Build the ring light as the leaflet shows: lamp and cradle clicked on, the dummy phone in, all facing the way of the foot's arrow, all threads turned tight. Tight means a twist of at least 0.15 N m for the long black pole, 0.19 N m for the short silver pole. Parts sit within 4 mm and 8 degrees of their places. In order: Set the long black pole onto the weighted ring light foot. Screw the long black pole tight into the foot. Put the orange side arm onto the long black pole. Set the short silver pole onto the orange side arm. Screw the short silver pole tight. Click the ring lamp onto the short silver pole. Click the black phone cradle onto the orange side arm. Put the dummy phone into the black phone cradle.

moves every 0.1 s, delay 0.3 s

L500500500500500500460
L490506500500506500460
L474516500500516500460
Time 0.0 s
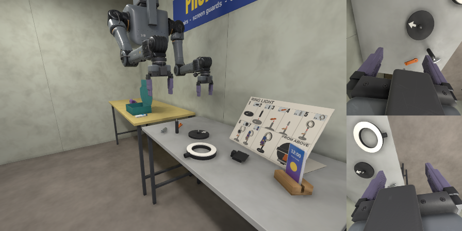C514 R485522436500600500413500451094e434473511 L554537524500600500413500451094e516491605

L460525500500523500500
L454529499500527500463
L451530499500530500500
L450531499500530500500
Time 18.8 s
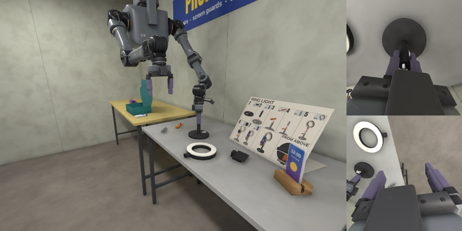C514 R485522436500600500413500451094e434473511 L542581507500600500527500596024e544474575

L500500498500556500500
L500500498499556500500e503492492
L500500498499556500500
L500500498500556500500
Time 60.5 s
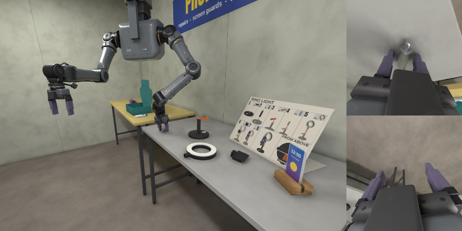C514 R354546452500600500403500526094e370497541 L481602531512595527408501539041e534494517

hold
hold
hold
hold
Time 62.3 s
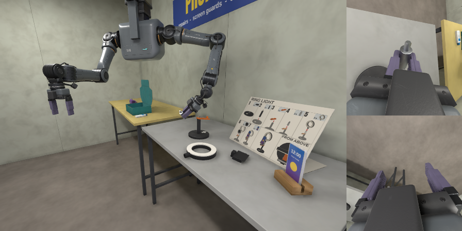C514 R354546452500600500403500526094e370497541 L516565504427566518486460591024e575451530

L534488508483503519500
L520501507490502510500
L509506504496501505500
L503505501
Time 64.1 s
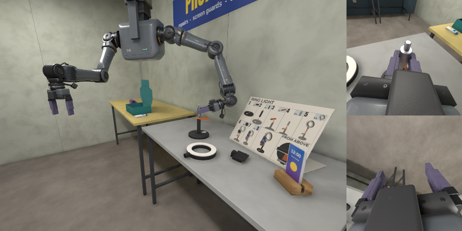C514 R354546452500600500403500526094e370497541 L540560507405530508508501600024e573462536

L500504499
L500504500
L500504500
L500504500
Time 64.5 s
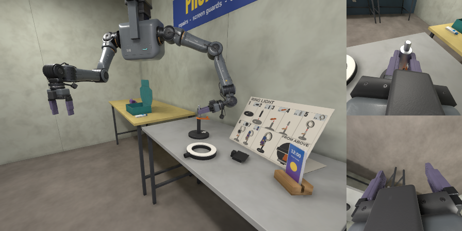C514 R354546452500600500403500526094e370497541 L540562507405530508508500600024e572463535

L500503500
L500500500
hold
hold
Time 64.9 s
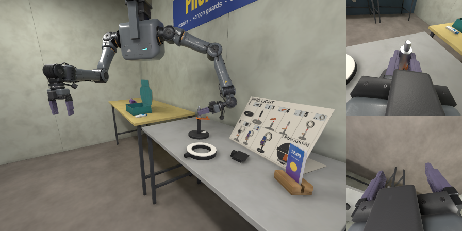C514 R354546452500600500403500526094e370497541 L540563507405529508508500600024e572465535

hold
hold
hold
L500500500500500500516
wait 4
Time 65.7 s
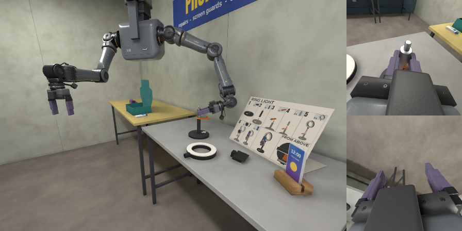C514 R354546452500600500403500526094e370497541 L540563507405529508508500600024e572465535

hold
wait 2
L499501500499500489500
L499502499498500479500
L502502499497499474500
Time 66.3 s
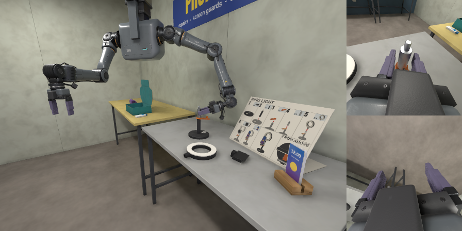C514 R354546452500600500403500526094e370497541 L540563507405530508508500600040e572465535

L500503501497500472500
L500502502498500471500
L502501500497500471500
L503500500497501470500
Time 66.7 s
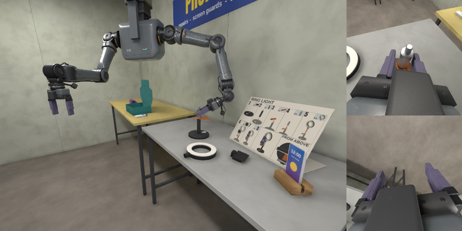C514 R354546452500600500403500526094e370497541 L540564506416553506507500600040e577450534

L502500500498500470500
L502500499497500471500
L503499499497500472500
L503498499498500473500
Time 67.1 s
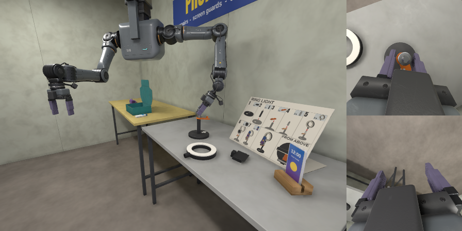C514 R354546452500600500403500526094e370497541 L540564507447585504508500600040e580434537

L503498499498496476500
L502499499500478486500
L501500499500458495500
L501500499500449499500
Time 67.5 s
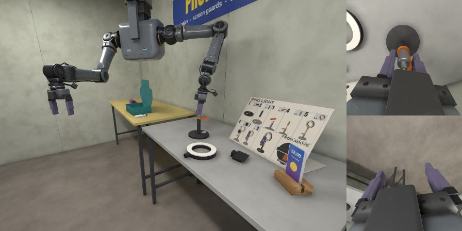C514 R354546452500600500403500526094e370497541 L541564507488599501508500600040e580432537

L500500500500447500500
L500500500500447500500
L500500501500448500500
L500501500500448500500
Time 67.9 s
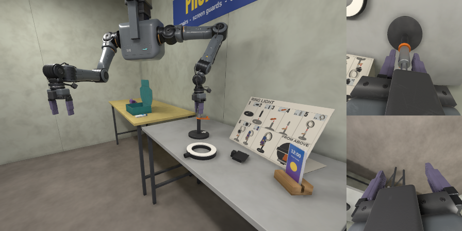C514 R354546452500600500403500526094e370497541 L542563507500600500456500590040e579435535

L500500500500451500460
L500500500500470500500
L500500500500490500500
hold
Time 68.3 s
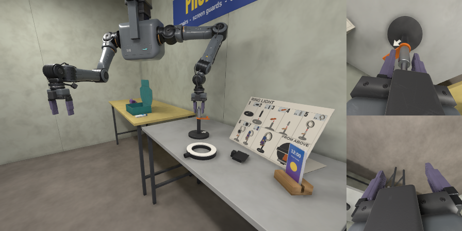C514 R354546452500600500403500526094e370497541 L542563507501600500404501529040e579435535

hold
hold
L501500500500504500500
L500500500500525500500
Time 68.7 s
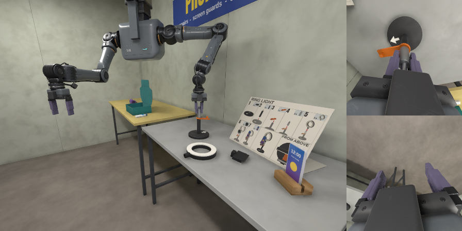C514 R354546452500600500403500526094e370497541 L542563507501600500400501503024e579435535

L500500500500547500500
L500500500500556500500
L500500500500558500500
L500500500500558500500
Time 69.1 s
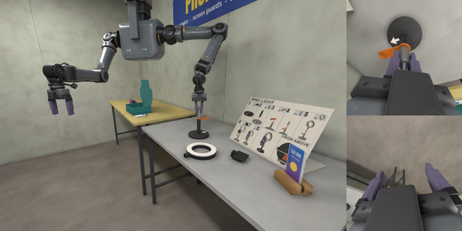C514 R354546452500600500403500526094e370497541 L542563507500600500402500519024e579435535

L501500500500558500500
L501500500500558500500
L501500500500558500500
L501500500500558500500
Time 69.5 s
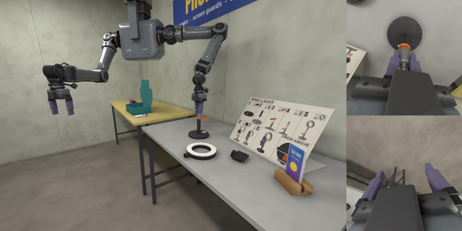C514 R354546452500600500403500526094e370497541 L542563507500600500452500588024e579435535

L501500500500558499500
L501500500500558499500
L501500500500558499500
L501500500500558499500
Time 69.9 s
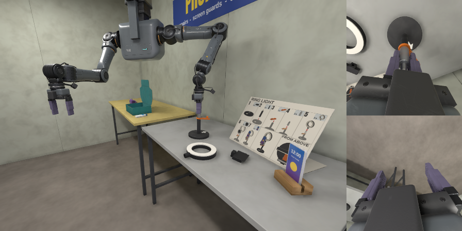C514 R354546452500600500403500526094e370497541 L542563507500600500539500592024e579434535

L501500500500558499500
L501500500500558499500
L501500500500558499500
L500500500500558499500
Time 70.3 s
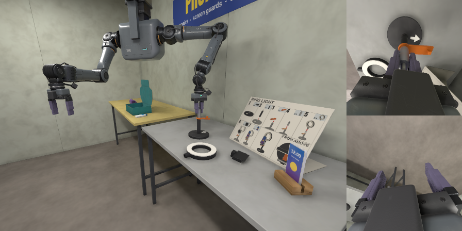C514 R354546452500600500403500526094e370497541 L542563507500600500596500527024e579434535

L500500500500558499500
L500500500500558499500
L500500500500558499500
L500500500500558499500
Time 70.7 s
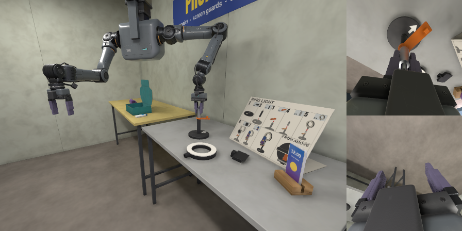C514 R354546452500600500403500526094e370497541 L542563507500600500581500442024e579434535

L500500500500554499500
L500500500500533499500
hold
hold
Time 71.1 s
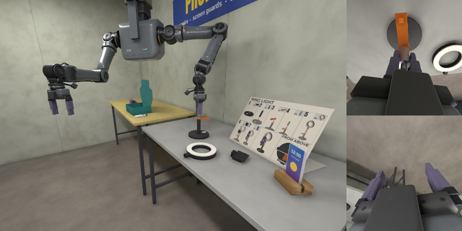C514 R354546452500600500403500526094e370497541 L542563507500600500505500400024e579435535

hold
L500500500500500500510
L500500500500500500509
hold
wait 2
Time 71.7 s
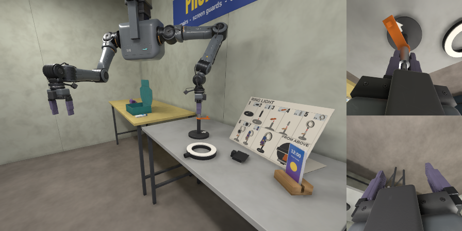C514 R354546452500600500403500526094e370497541 L542563507500600500477500403024e579435535

hold
L500500500500488500500
L500500500500465500500
L500500500500450500500
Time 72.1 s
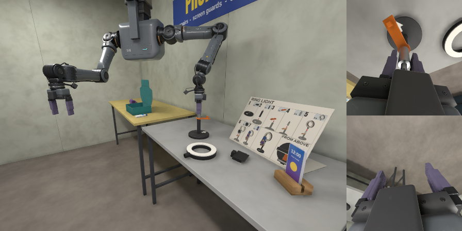C514 R354546452500600500403500526094e370497541 L542563507500600500477500403033e579435535

L501500500500445500500
L501500500500445500500
L500500500500445500500
L500500500500445500500
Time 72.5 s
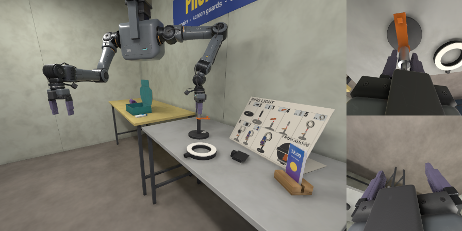C514 R354546452500600500403500526094e370497541 L542563507500600500522500402033e579435535

L500500500500445500500
L500500500500445499500
L500500500500445499500
L499500500499445500500
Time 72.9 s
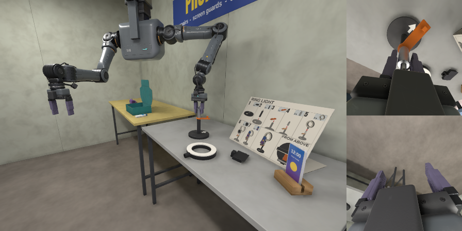C514 R354546452500600500403500526094e370497541 L542564507500600500588500452033e579435535

L500500500499445500500
L500500500500445500500
L500500500500445500500
L500500500500445500500
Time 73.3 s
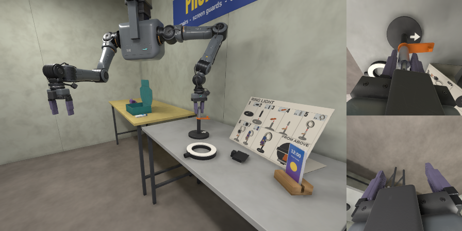C514 R354546452500600500403500526094e370497541 L542564507500600500594500535033e579435535

L500500500500445500500
L500500500500445500500
L500500500500445500500
L500500500499445500500
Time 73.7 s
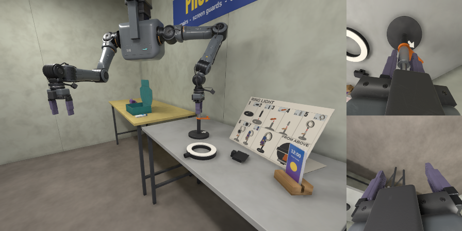C514 R354546452500600500403500526094e370497541 L542564507501600500536500593033e579435535

L500500500499445500500
L500500500500458500467
L500500500500480500500
L500500500
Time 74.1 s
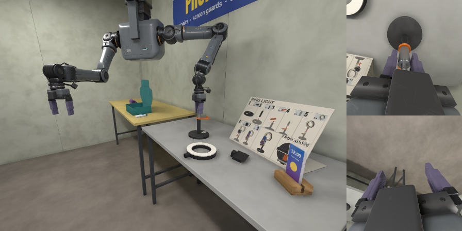C514 R354546452500600500403500526094e370497541 L542564507501600500453501588033e579435535

hold
hold
hold
L500500500500513500500
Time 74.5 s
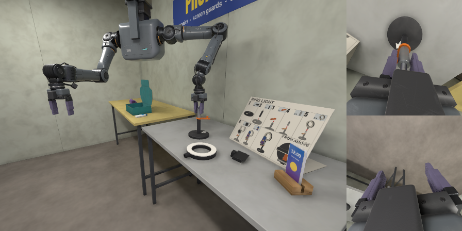C514 R354546452500600500403500526094e370497541 L542564507501600500423501564031e579435535

L500500500500535500500
L500500500500550500500
L500500500501555500500
L500500500501555500500
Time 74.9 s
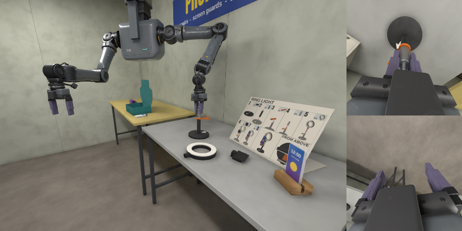C514 R354546452500600500403500526094e370497541 L542564507501600500429501570024e579435535

L500500500500555500500
L500500500500555500500
L500500500500555500500
L500500500500555499500
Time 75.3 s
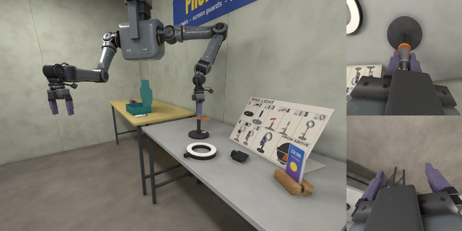C514 R354546452500600500403500526094e370497541 L542564507500600500501500600024e579435535

L500500500500555499500
L501500500500555500500
L501500500500556500500
L500500500500556499500
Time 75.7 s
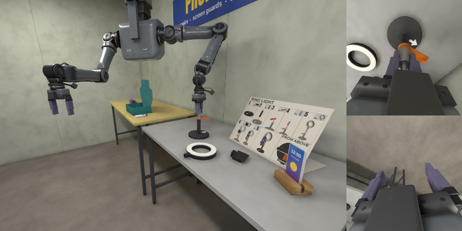C514 R354546452500600500403500526094e370497541 L542564507500600500576500565024e579435535

L500500500500555499500
L501500500500555499500
L501500500500555499500
L501500500500555499500
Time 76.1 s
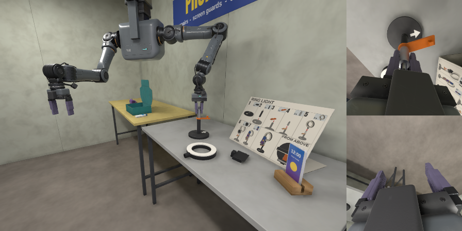C514 R354546452500600500403500526094e370497541 L542564507500600500599500485024e579435535

L501500500500555499500
L501500500500555499500
L501500500500555499500
L501500500500543499500
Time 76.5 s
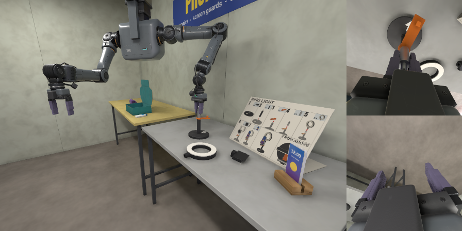C514 R354546452500600500403500526094e370497541 L542564507500600500555500416024e579435535

L501500500500520499500
hold
hold
L501500500500500499510
